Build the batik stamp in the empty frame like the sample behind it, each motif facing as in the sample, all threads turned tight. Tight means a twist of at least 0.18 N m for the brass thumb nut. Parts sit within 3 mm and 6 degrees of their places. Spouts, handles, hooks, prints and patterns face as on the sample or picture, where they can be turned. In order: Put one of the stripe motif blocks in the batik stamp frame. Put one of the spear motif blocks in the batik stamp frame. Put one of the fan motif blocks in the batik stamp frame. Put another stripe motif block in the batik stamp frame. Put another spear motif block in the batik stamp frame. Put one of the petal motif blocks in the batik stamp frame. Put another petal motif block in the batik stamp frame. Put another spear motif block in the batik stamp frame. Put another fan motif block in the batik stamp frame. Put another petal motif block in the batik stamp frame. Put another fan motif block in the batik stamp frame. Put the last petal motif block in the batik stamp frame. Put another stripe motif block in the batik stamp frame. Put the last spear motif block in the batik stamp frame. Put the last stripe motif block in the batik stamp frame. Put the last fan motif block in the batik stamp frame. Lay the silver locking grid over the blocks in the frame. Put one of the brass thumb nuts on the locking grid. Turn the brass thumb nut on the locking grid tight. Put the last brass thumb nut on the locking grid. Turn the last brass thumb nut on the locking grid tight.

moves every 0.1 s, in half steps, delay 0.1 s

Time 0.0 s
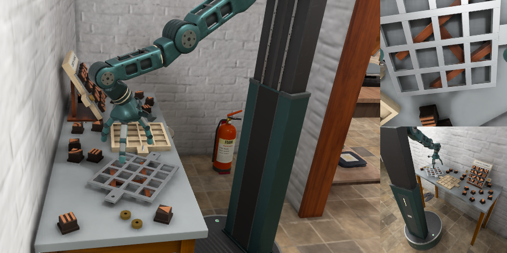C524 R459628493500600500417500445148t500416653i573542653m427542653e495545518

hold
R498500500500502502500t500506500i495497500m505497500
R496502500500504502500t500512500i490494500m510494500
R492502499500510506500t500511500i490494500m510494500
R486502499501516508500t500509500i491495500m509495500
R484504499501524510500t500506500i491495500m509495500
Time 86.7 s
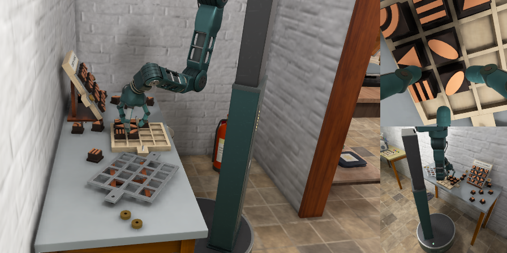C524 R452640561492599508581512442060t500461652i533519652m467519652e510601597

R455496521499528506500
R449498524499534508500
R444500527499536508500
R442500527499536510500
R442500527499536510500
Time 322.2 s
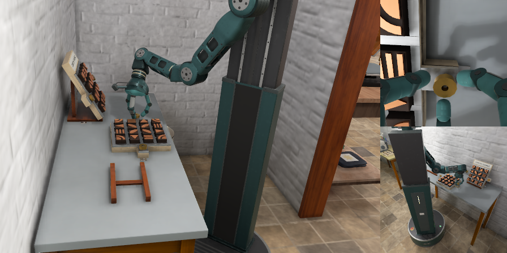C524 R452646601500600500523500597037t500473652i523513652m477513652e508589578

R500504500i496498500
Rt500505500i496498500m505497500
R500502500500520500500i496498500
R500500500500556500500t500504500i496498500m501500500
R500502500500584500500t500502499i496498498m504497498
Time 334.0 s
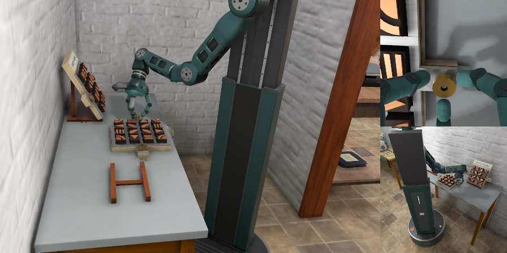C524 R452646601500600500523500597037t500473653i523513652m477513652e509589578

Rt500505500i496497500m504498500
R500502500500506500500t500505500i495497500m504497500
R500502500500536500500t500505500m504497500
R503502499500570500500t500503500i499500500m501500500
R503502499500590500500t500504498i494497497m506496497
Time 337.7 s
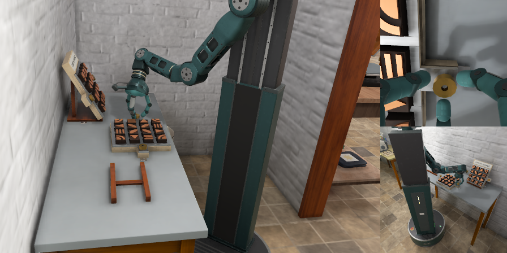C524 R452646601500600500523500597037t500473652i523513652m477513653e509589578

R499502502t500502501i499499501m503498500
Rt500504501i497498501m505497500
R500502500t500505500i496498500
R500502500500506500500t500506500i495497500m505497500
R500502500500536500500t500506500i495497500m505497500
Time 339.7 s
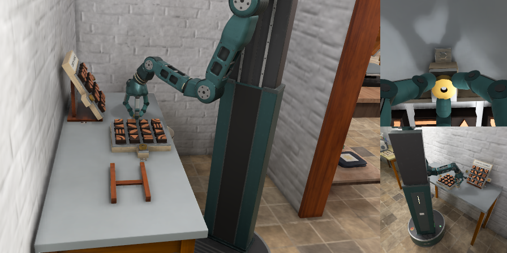C524 R452647601500600500595500468023t500481652i517510652m483510653e525599562

Rt500507497i491495495m510494495
Rt500503499i497498499m503498499
R501498498t500499500i500500501m499500500
R501496498t500499500i501500500m499501500
R501496498498494499500t500498500i501501500m498501500
R501498498498464499500t500498499i502501499
R500498500500430500500t500495499i504502499m495503499
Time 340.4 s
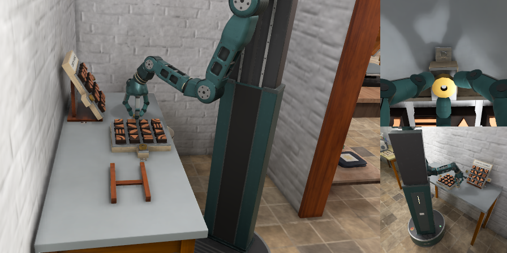C524 R452646601500600500596500472028t500478653i520511653m481511653e525599562

R499500502500410500500t500495499i504502499
R499500502500406500500m497502500
R499500502500406500500t500499500i501501500
R502500501500406500500
R500498500500406500500
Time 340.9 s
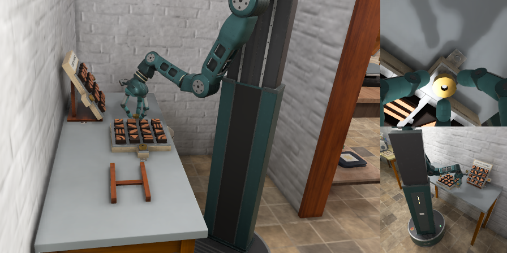C524 R452646601501600500588499548038t500473652i524514652m477513653e520597569

R499498502499406502500
R499500502500408500500
R500500500500414500500
R500500500498444499500
R500498500498476499500
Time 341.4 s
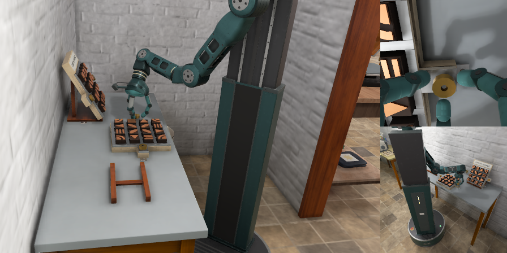C524 R452646601500600500527500596037t500473652i523514652m477513653e510590577

R500500500
hold
Rt500501501i498499501m503498500
R500502500t500504501i496498501m505497500
Ri496498500
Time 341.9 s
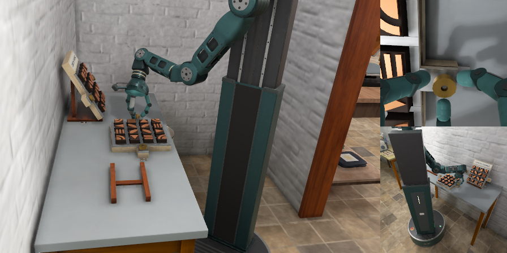C524 R452646601500600500523500597036t500473652i523513653m478513653e508589578

R500504500t500506500i495497500m505497500
R500502500500506500500t500506500i495497500m505497500
R500502500500538500500t500506500i495497500m501500500
R500502500502572501500t500502499i497498498m504498498
R501502498502590501500t500507496i492495495m510494495
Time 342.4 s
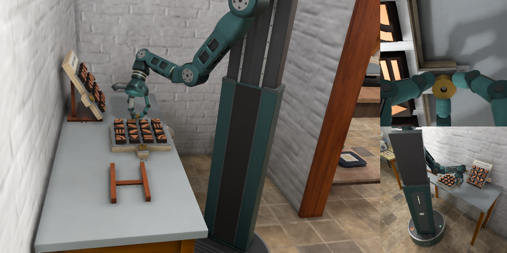C524 R452647601500600500539500592025t500480654i518510654m481511653e510589578

R503502499500594500500t500511494i486492492m516491492
R501500498500594500500t500512494i484491491m517490491
R501500498500594500500
R501500498502594501500
R503500499502594501500i485492492
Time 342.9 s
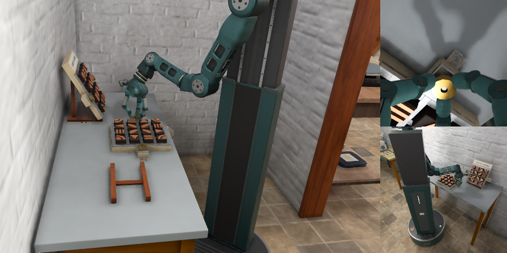C524 R452647601501600500594499534023t500481652i517510652m483510652e520596569

R501500498502594501500
R501500498500588500500
R501498498501558503500
R501498498502524501500
hold
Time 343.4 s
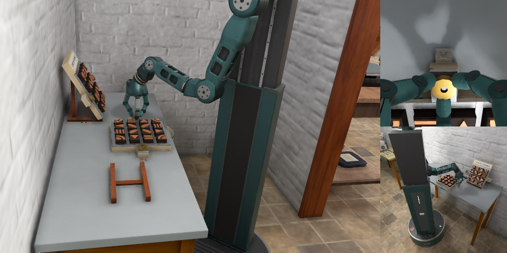C524 R452647601500600500595500468023t500481652i517510652m483510652e525599562

hold
Rt500509496i489494494m512493494
R501496498t500503499i496498498m504498498
Rt500499500i501500500m499500500
R501496498500494500500t500499500m499501500
R501496498500464500500t500498500i501501500m499501500
R501496498500430500500i502501500m498501500
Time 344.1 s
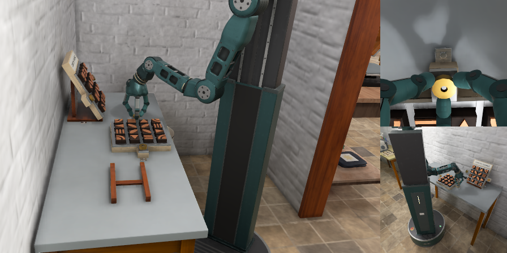C524 R452647601500600500595500469026t500479653i519511653m482511653e525599562

R500498500500410500500t500496500i504502500m495503500
R499500502500406500500t500496500
R499500502498406499500
R499500502498406499500
R499500502500406500500
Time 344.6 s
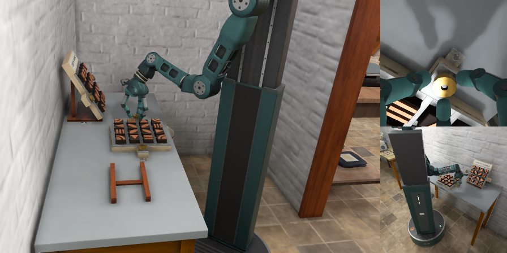C524 R452646601501600500591499540036t500474653i523513653m477513653e520597569

R502500501499408502500
R500500500500408500500
R500498500500412500500
R498498499498442499500
hold
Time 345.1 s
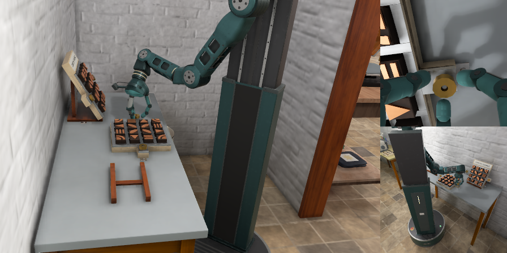C524 R452646601500600501533499594037t500473653i523513653m476514653e510590577

hold
R502500501
Rt500503500i497498500m503498500
R500502500t500506500i495497500m505497500
R500504500
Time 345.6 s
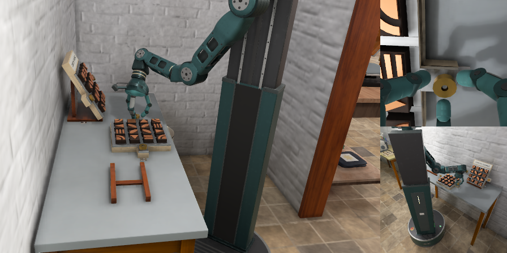C524 R452646601500600500523500597036t500474653i523513653m477513653e509589578

Rt500506500i495497500m505497500
R502502501502506501500t500505500i495497500m505497500
R502502501502536501500t500501499i498499499m502499499
R502502501500570500500t500505497i493496496m507496496
R502502501500590500500t500510495i488493493m512493493
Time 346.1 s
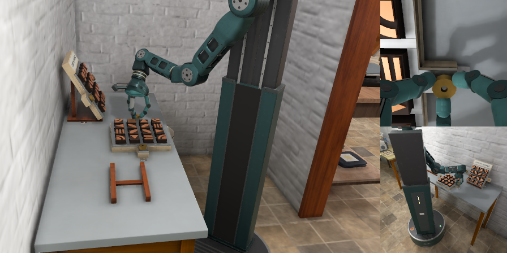C524 R452647601500600501532499595025t500480653i518510653m482511653e510590577

R500502500500596500500t500513494i484491491m515491492
R501500498500596500500i485491492
R503500499500596500500
R503500499500594500500
R503500499502594501500
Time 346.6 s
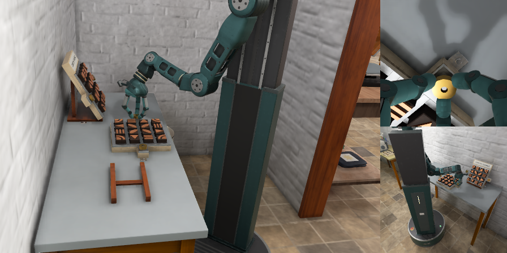C524 R452647601501600500591499542023t500481652i517510652m483510652e520596569

R503500499502596501500
R501500498502590501500
R501500498502558501500
R501498498502524501500
hold
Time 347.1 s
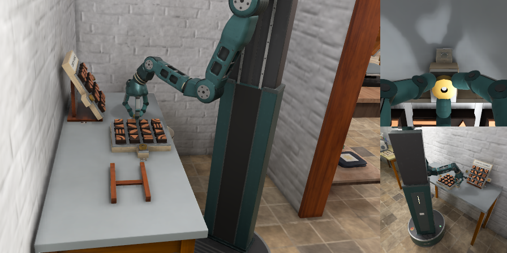C524 R452647601500600500595500470023t500481652i517510652m483510652e525599562

hold
Rt500509497i489493495m511493495
Rt500503499i496498499m504498499
R501496498t500499500i501500500m499500500
R501496498498494499500m499501500
R501498498498464499500t500499499i501501499m498501499
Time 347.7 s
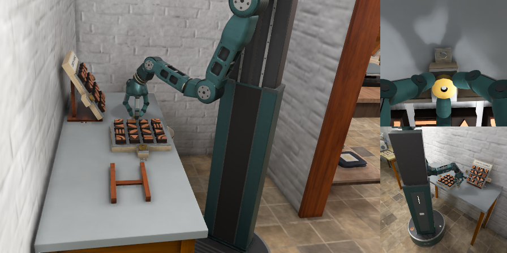C524 R452647601500600500595500468026t500479653i519511653m482511653e525599562

R501498498500430500500t500498499i501501499
R502498501500410500500t500496500i504502500m496502500
R500498500500406500500t500495500
R499500502499406502500
R499500502499406502500m498501500
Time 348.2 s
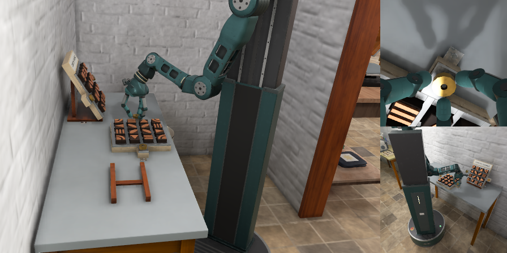C524 R452647601501600501594499533035t500474652i522513652m478513652e522598567

R499500502500406500500
R499500502500408500500
R499500502500408500500
R500498500500412500500
R500498500498444499500
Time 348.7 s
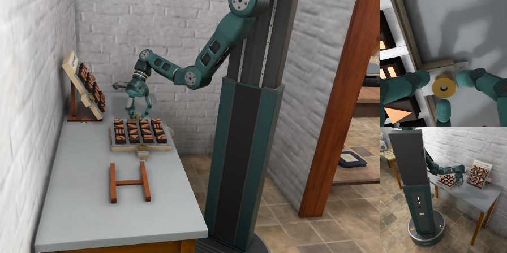C524 R452647601500600501540500592037t500473652i523513653m477513652e513592576

R500500500498478499500
R500500500
hold
hold
R500500500
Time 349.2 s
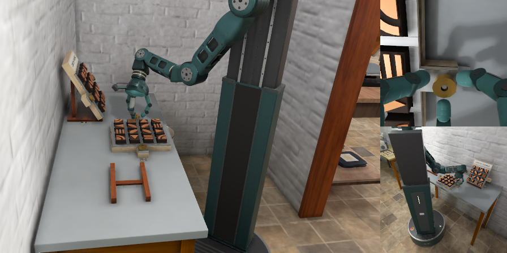C524 R452646601500600500524500597037t500473652i523513653m477513652e509589578

R500502500t500504500i496497500m504498500
R500504500
Rt500504500i495497500
R500502500t500504500i495497500m504498500
R500502500500520500500t500504501i495497500m504498501
R500502500500554500500t500504500i500500499m504498500
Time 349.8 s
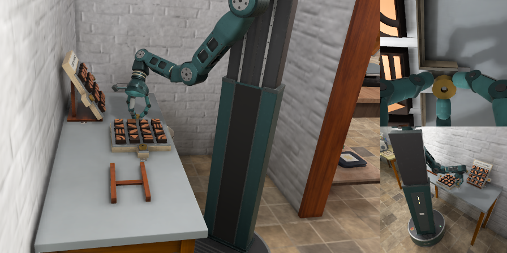C524 R452647601500600500525500597026t500478652i518510653m481511652e509589578

R503502499500582500500t500501499i497498498
R503502499500592500500t500505497i491495495m508495495
R501502498500594500500t500510495i485491492m513492492
R501500498500596500500t500512495i483490492m514492492
R501500498500596500500i484491492
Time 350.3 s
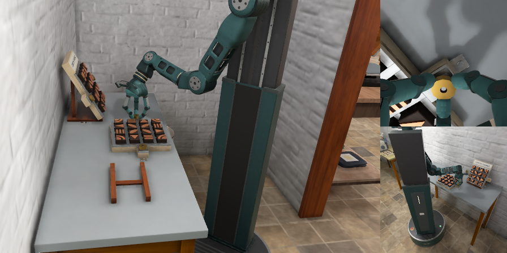C524 R452647601501600500583500556023t500480652i517510652m483510652e517595572

R502500497502594501500m514492493
R502500497502594501500
R502500497500594500500
R499500497500576500500
R499500497502540501500
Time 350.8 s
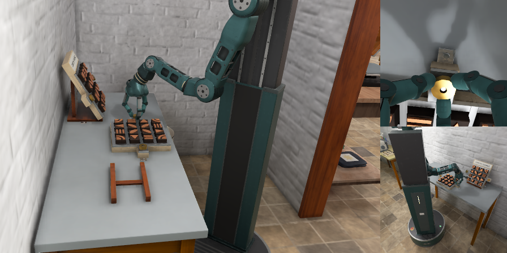C524 R452647601501600499598499478023t500480652i516509652m482510652e524599564

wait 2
R499498497t500508497i489493495m511494495
Rt500503499i496498498m504498498
R499496497t500499500i501500500m499500500
R499496497498494499500t500499500m499501500
R501496498498464499500t500498500i501501500m498501500
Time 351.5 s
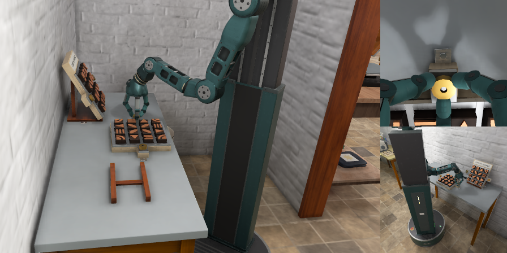C524 R452647601500600500595500468025t500479652i518510653m482511652e525599562

R501498498500430500500t500498499i501501499
R500498500500412500500t500496499i503501499m497502500
R500498500500406500500t500497500
R499500502500406500500t500499500
R499500502499406502500
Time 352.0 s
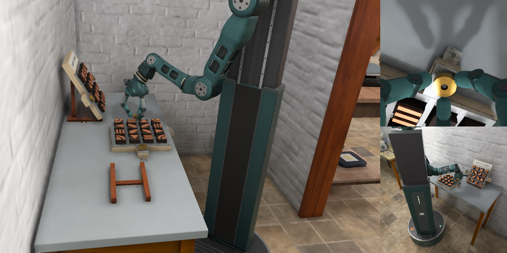C524 R452647601501600500597499525033t500475652i521512652m479512652e522597567

R499500502499406502500t500500501i501501500
R501500503500408500500t500499500m499501500
R500500500500408500500t500498500
R500498500500412500500t500499500i501501500
R500498500498442499500
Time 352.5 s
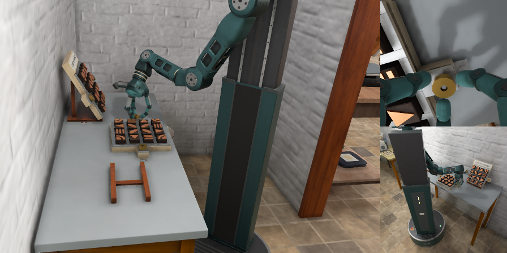C524 R452647601500600501547500588035t500474652i522513652m477513652e513592576

hold
hold
R500500500
Rt500502500i498499500m502499500
R500502500t500504500i496498500m504498500
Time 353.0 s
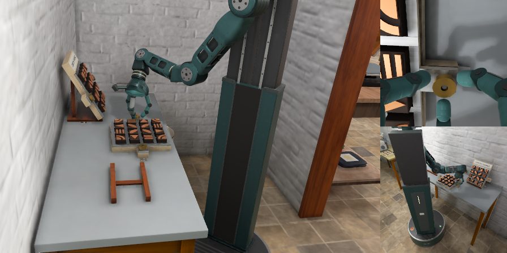C524 R452647601500600500523500597037t500474652i523513652m477513652e509589578

R500504500t500504500
Rt500504500i496498500m504498500
R500502500502506501500t500504500i496498500m504498500
R500500500502536501500t500504500i496498500m504498500
R500500500500570500500t500499500i499499500m499500500
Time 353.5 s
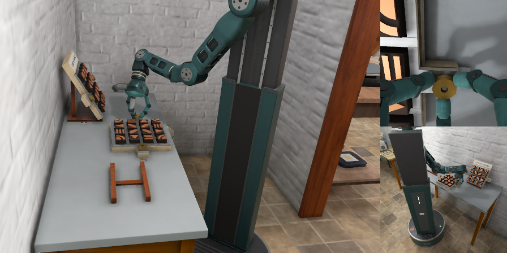C524 R452647601500600500525500597026t500479652i519511652m481511652e509589578

R500502500500590500500t500504498i495497497m506497497
R501502498500594500500t500509496i489494494m511493494
R501500498500594500500t500512495i486492493m516491492
R501500498500594500500
R501500498500594500500
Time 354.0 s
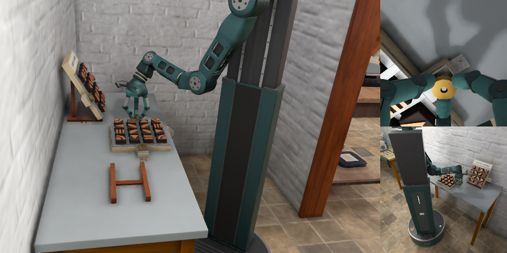C524 R452647601501600500583499556023t500480652i517510652m483510652e518595571

R501500498502592501500i487492493
R502500497502592501500
R502500497500588500500
R501500498500558500500
hold
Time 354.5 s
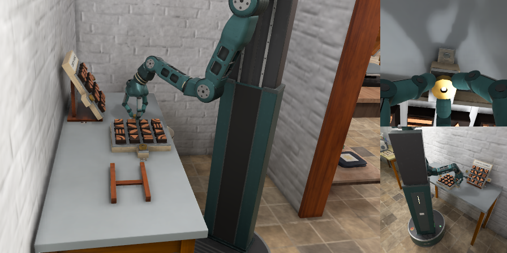C524 R452647601500600500598500478023t500480652i517510652m483510652e525599563

hold
Rt500509496i489494495m512493494
Rt500507497i491495496m510494496
R501498498t500502499i497498499m503498499
Rt500499500i501500500m499500500
R501496498t500499500
R501496498500494500500t500499500i501501500m499501500
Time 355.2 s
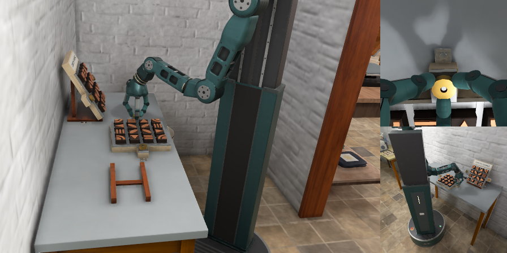C524 R452647601500600500595500468025t500479652i518510652m482510652e525599562

R501498498500464500500t500498500i502501500m498501500
R501498498500430500500t500496499i503502499m496502499
R500498500500412500500
R499498502500406500500t500497500i502501500m497501500
R499500502500406500500i502501501
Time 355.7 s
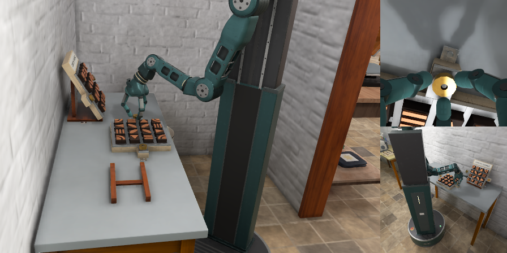C524 R452647601500600500600499508033t500475652i521512652m479512652e523598565

R499500502500406500500
R499500502500406500500
R499500502500408500500m499500500
R500500500500408500500
R500500500498412499500
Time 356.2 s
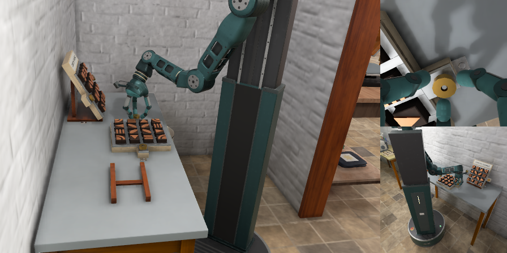C524 R452647601500600501561499579036t500473652i523513653m477513652e515593574

R500498500498442499500
hold
hold
hold
R500502500t500504500i495497500m504498500
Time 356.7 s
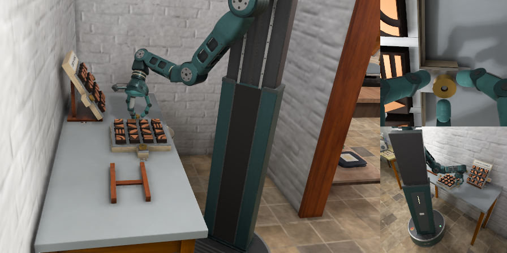C524 R452647601500600500523500597037t500473652i523513653m477513652e509589578

R500504500
R500504500t500504500
R500502500500506500500t500504500i495497499m504498500
R500502500500536500500t500504500i499500499m504498500
R502502501500570500500t500504500i500500499m504498500
